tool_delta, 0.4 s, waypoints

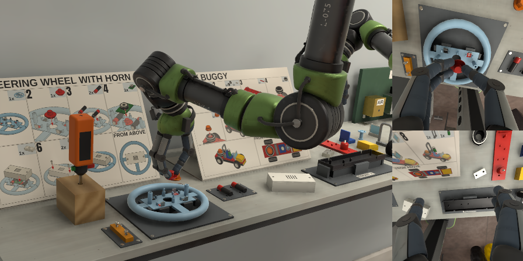R 406 331 1513, -9 99 12, 81 0 59, 126, tips 0 -75 146, 12 74 147, -12 74 147. L -29 432 1131, -6 100 -1, 77 5 64, 13, tips 0 16 145, 12 -14 146, -12 -15 146. Base. Camera 524, 2 28 96, 100 -7 0

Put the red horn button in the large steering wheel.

R500501500500500500500 L499494509501498501487t500493498i500504499m500505498 B500500500
